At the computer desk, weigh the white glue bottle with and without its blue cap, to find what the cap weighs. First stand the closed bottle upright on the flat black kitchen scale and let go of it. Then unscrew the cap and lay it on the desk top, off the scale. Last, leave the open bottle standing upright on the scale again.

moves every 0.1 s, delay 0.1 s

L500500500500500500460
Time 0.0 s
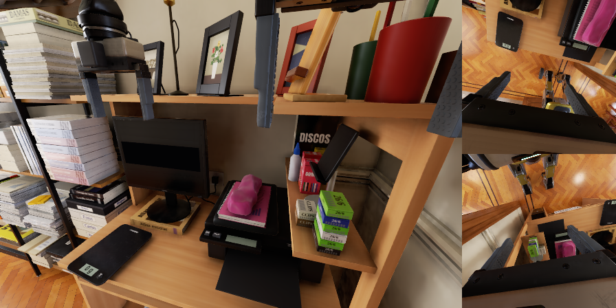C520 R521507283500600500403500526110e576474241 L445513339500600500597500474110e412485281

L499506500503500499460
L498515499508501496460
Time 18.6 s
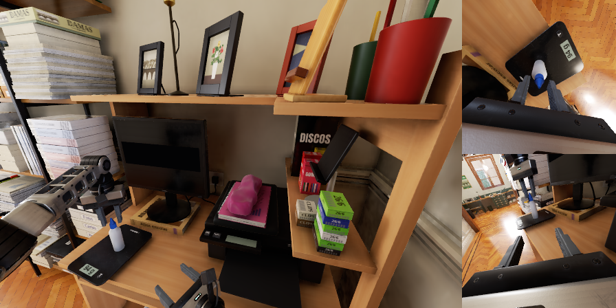C520 R459616330423514562562500578064e566588271 L396609372500600500407500464036e404560301

L500506500
L500502500500500500493
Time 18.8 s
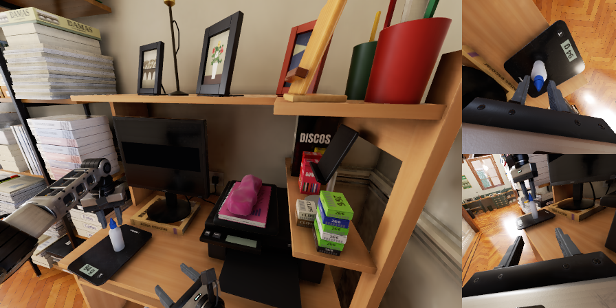C520 R459616330423514562562500578064e566588271 L396611372500600500407500464036e404561301

hold
L500500500500500500493
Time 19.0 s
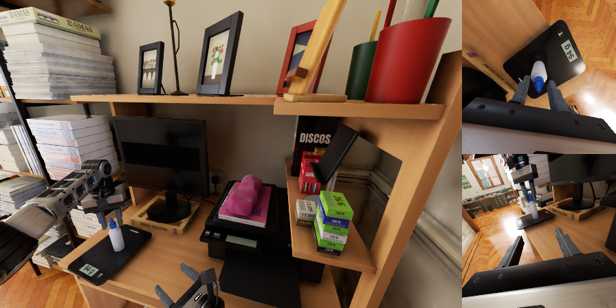C520 R459616330423514562562500578064e566588271 L396612372500600500407500464031e404561301

hold
L500500500500500500493
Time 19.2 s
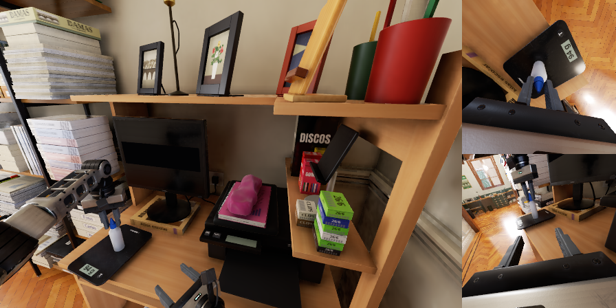C520 R459616330423514562562500578064e566588271 L396612372500600500407500464024e404561301

hold
L500500500500500500493
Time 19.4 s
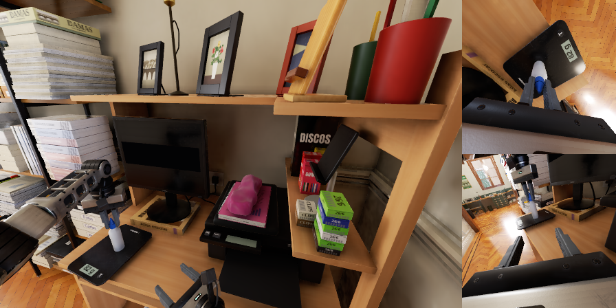C520 R459616330423514562562500578064e566588271 L396612372500600500407500464018e404561301

hold
hold
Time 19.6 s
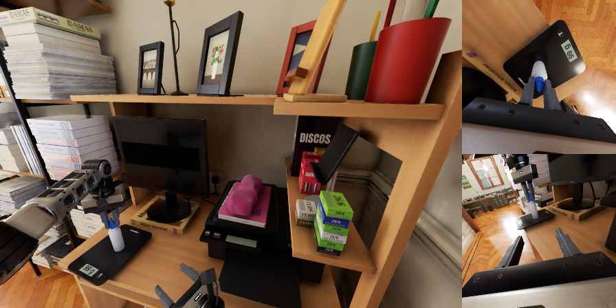C520 R459616330423514562562500578064e566588271 L396612372500600500407500464018e404561301

hold
L502492500500501500500
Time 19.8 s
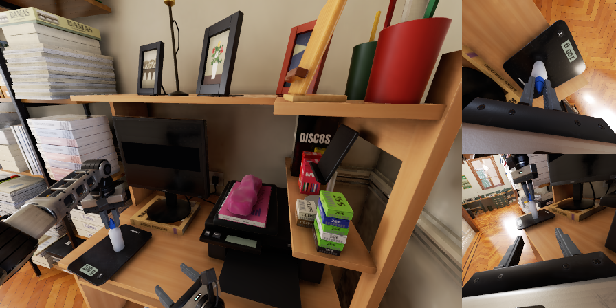C520 R459616330423514562562500578064e566588271 L396612372500600500407500464018e404561301

L505484498500503500500
L513482492500507500500
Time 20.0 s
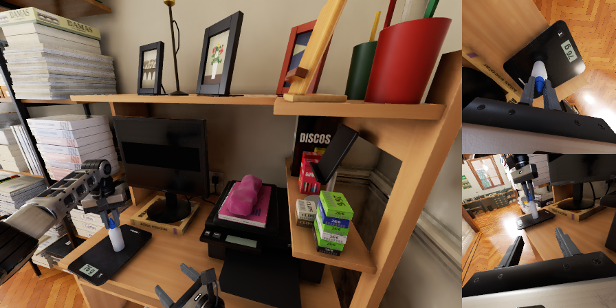C520 R459616330423514562562500578064e566588271 L396611372500600500406500465018e404561301

L521486485499511500500
L531487480499516500500
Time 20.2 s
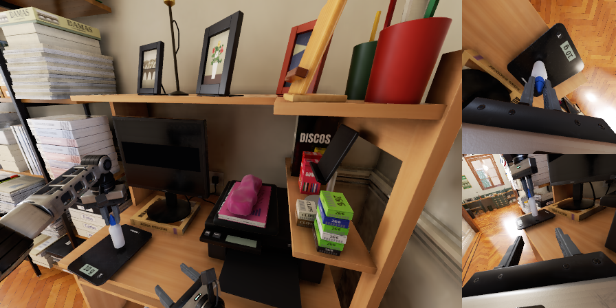C520 R459616330423514562562500578064e566588271 L399607371500600500405500469018e402561299

L537486477500520500500e483499485
L542488473500522500500e482492486
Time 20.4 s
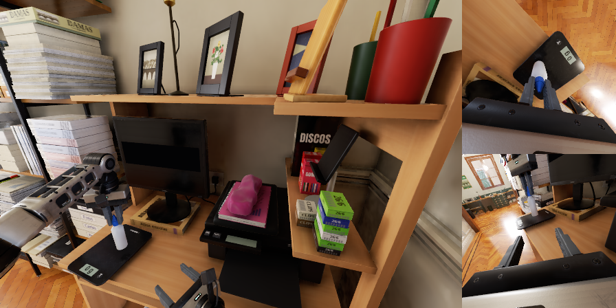C520 R459616330423514562562500578064e566588271 L403605368500600500403500476018e399562296

L545492471499523499500e486492489
L547497470499524499500e493499493
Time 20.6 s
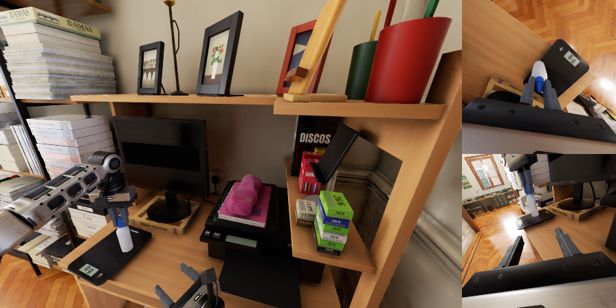C520 R459616330423514562562500578064e566588271 L413601361499600501400499496018e395561293

L546500470499525499500e496500496
L546501471499525499500e498498499
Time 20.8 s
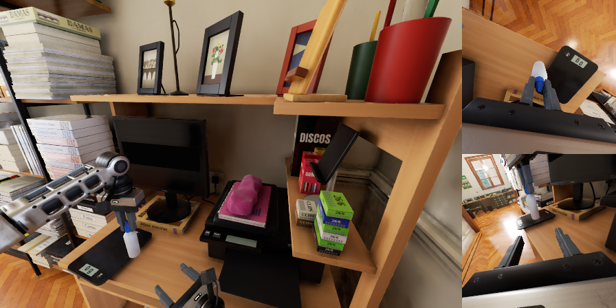C520 R459616330423514562562501578064e566588271 L423600355499600500401499514018e393560291

L544500472499523499500
L540500475500520499500
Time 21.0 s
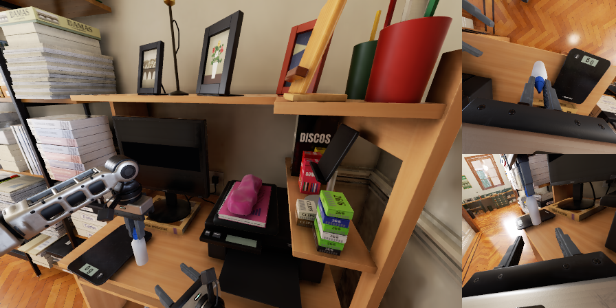C520 R459616330423514562562501578064e566588271 L431601350499600500404499527018e393560291

L534501479500518500500e505501505
L526501484500514500500e505497506
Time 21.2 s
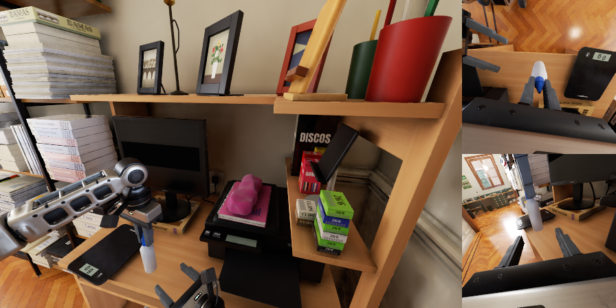C520 R459616330423514562562500578064e566588271 L442600343499600500411499546018e393560292

L519500489500510499500e504497505
L510500494499505499500
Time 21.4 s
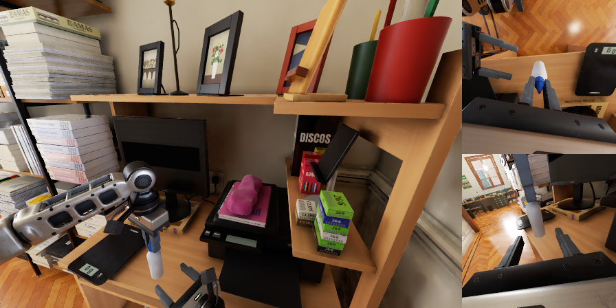C520 R459616330423514562562500578064e566588271 L446601340499600500416499554018e395560293

hold
hold
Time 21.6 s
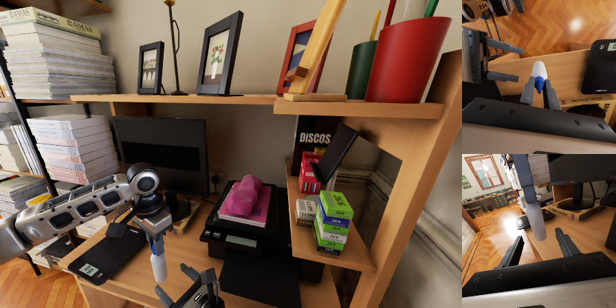C520 R459616330423514562563500578064e566588271 L450601338500600500419500559018e395560293

R493501505
R486502511500501499500
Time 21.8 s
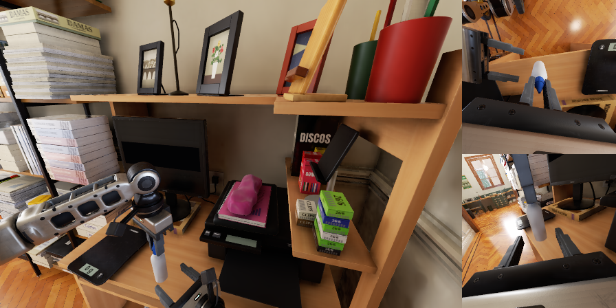C520 R459616330423514562563500578064e566588271 L450601338500600500419500559018e395560294

R482502514
R482502514
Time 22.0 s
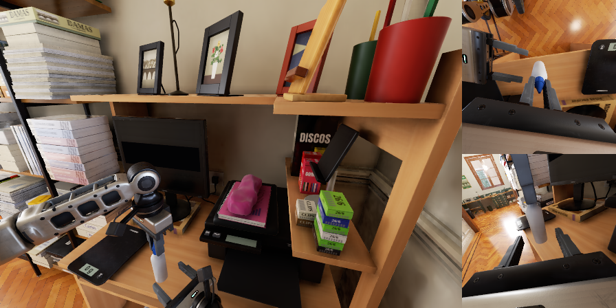C520 R457616332423514562563500578064e562588271 L450601338500600500419500559018e395560294

R484503512
R487502510
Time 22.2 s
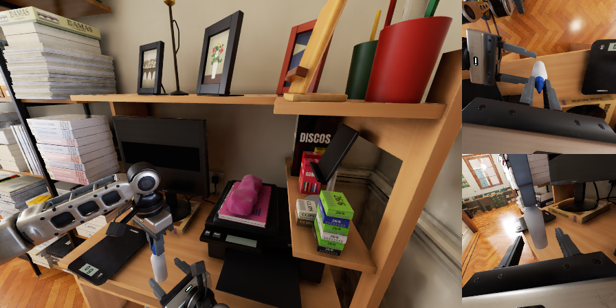C520 R453617336423514562563500578064e557588272 L450601338500600500419500559018e395560294

R489502509
R491501508501500500493
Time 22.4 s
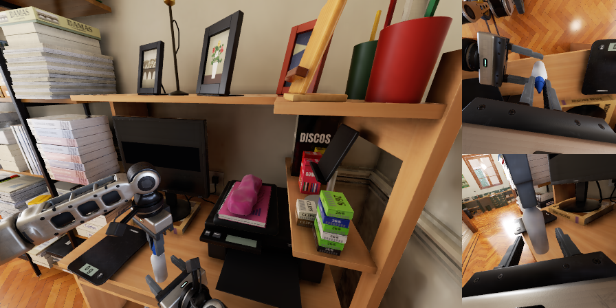C520 R450617337423514562563500578064e553589271 L450601338500600500419500559018e395560294

R495501505
R499501501500500500493
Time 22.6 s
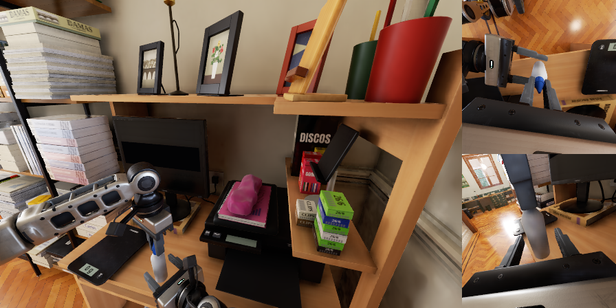C520 R448617339423514562563500578061e550589270 L450601338500600500419500559018e395560293

R500500500
R500500500500500500493
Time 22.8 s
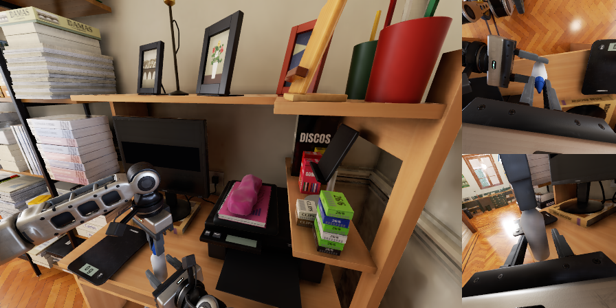C520 R447618340423514562563499578050e549590270 L450601338500600500419500559018e395560293

hold
R500500500500500500493
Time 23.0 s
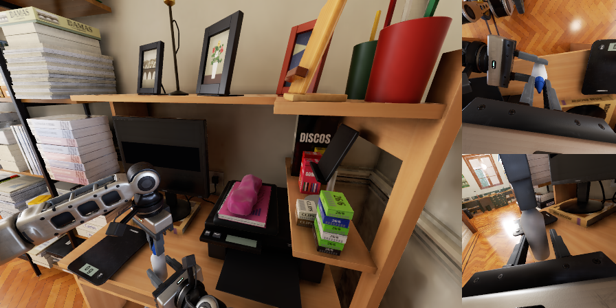C520 R447618340423514562563499578043e549590270 L450601338500600500419500559018e395560294

hold
R500500500500500500493
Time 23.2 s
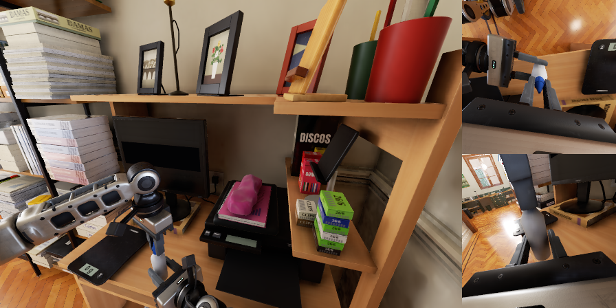C520 R447618340423514562563499578036e549590270 L450601338500600500419500559018e395560294

hold
hold
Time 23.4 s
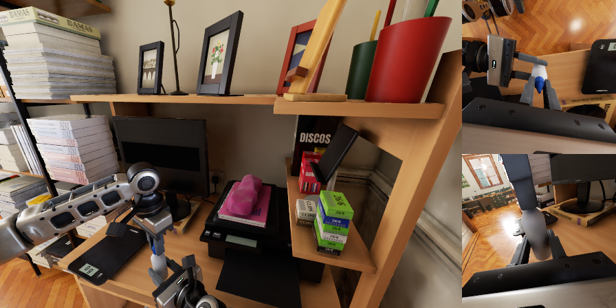C520 R447618340423514562563499578034e549590270 L450601338500600500419500559018e395560293

hold
R500500501500500500493 L500500499500490501500
R500500501500500500504 L500499499500479501500
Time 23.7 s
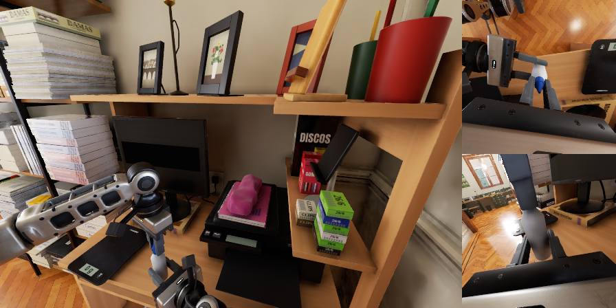C520 R447618340423514562563500578034e549590270 L450601338500600500419500559018e395560293

R501500501500501500500 L500500499499464501500
L500500499499452500500
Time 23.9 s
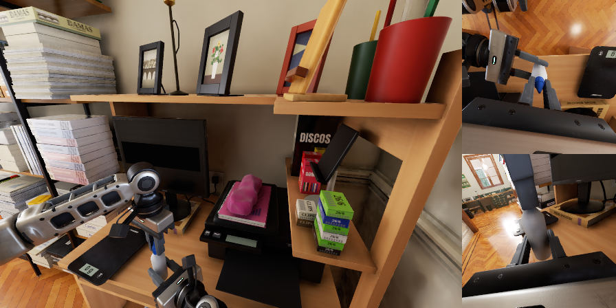C520 R447617340423514562562500578034e549590270 L450601338500600500412499547018e395560293

L500500499500447500500
L500500499499447501500
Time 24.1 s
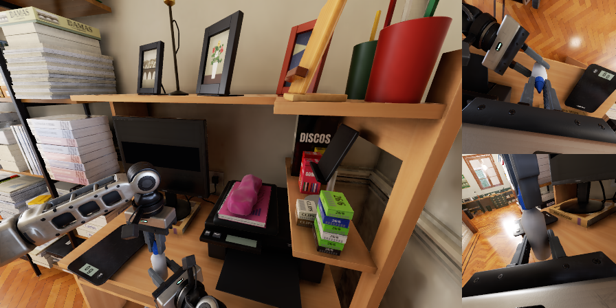C520 R447618340423514562563500578034e549590270 L450601338500600500401500514018e395561293

L500500499499447501500
L500500499499446500500
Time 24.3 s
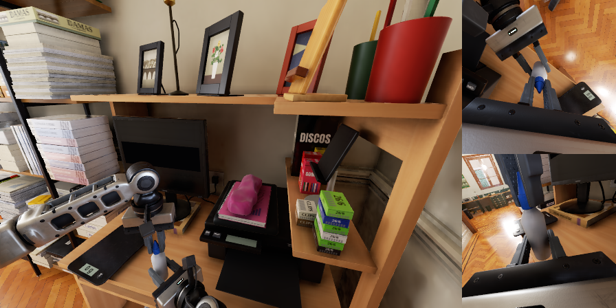C520 R447618340423514563563500578034e549590270 L450601338500600500403500475018e396562293

L500500498500446500500
L500500499500447501500
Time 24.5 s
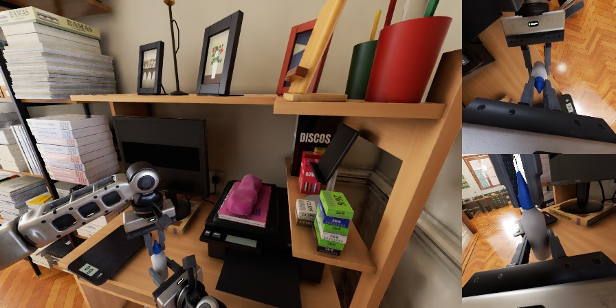C520 R447618340423514563563500578034e549590270 L450601338500600499421500439018e396563293

R499500501 L500500499499447500500e498495500
L500500499499446500500
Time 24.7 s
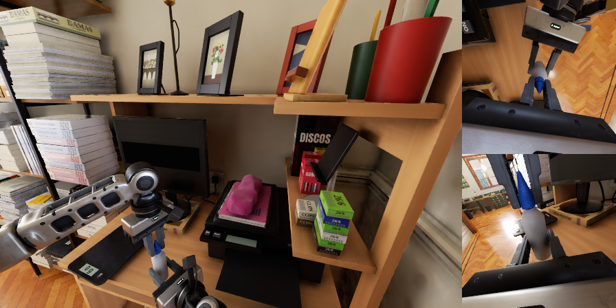C520 R447618340423514563563500577034e549590270 L450601338500600500450500413018e396564293

L500499499500446500500
L501500499500447500500
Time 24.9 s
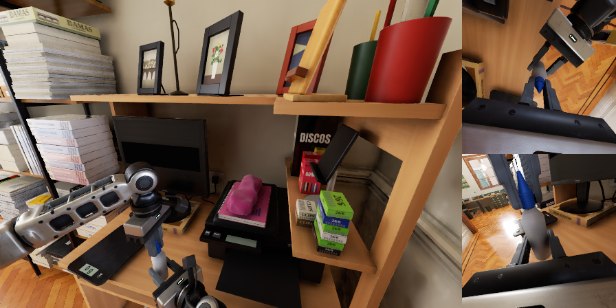C520 R447618340423514563563500578034e549590270 L450601338501600500478500402018e395562293

L501500499499447500500
L501500499499446500500e501502500
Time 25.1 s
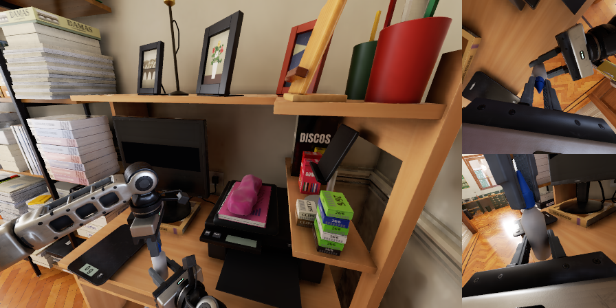C520 R447618340423514563563500577034e549590270 L450601337501600500527500404018e395563292

L501500499500446500500e498493501
L501500500500446500500
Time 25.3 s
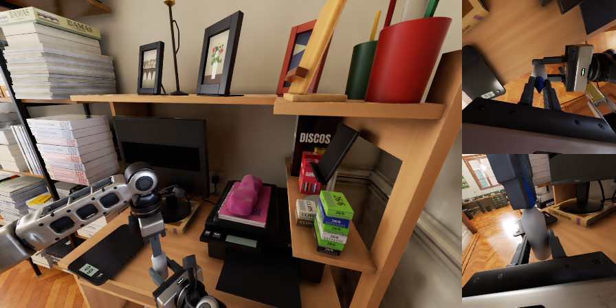C520 R447618340423514563563500577034e549590270 L450601337501600500562500422018e396564292

L500500500500446500500
L501500500500446500500
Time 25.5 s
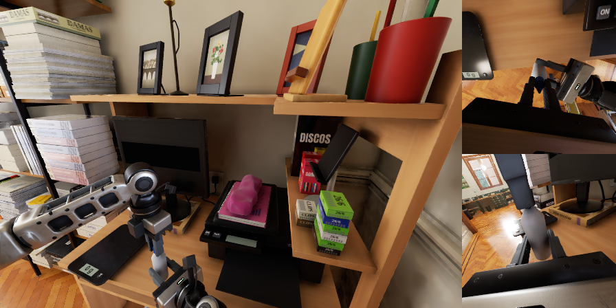C520 R447618340423514563563500577034e549590270 L450600337501600501588500452018e395562293

L501500500500447500500
L501500500500447500500e499496501
